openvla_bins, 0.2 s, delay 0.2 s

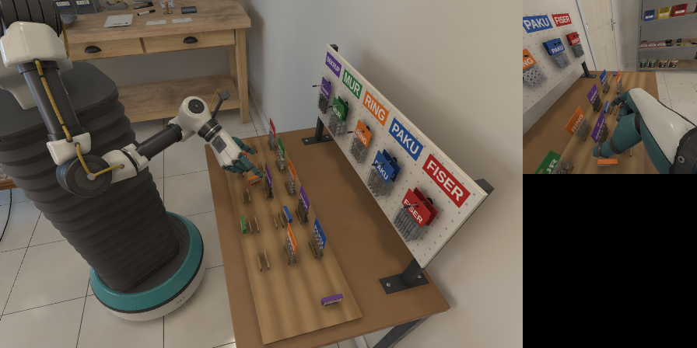R -19 -34 824, 70 38 61, 24 68 -69, 60, tips 15 -4 124, 15 97 126, 6 44 74, -10 40 66, -21 39 60. Base. Camera 716, -1 -70 -71

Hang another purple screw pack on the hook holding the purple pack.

129 131 126 129 128 128 159 128 128 128 128 128 128 128 128 128 128 128 128 128 128 128 128 127 128
